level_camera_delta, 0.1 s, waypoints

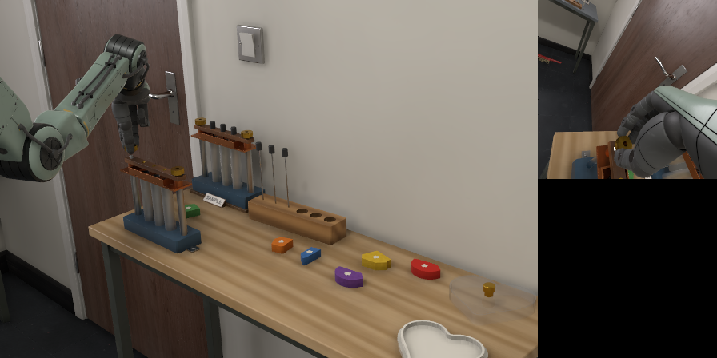R -350 541 1674, 0 100 0, -15 0 99, 18, tips 19 36 149, 31 73 150, 8 74 150, -14 52 68. Base. Camera 749, -2 36 93, 100 5 0

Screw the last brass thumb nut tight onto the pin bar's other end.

R499509498500500501486t502520494i499490497m500492497r500500500 B500500500
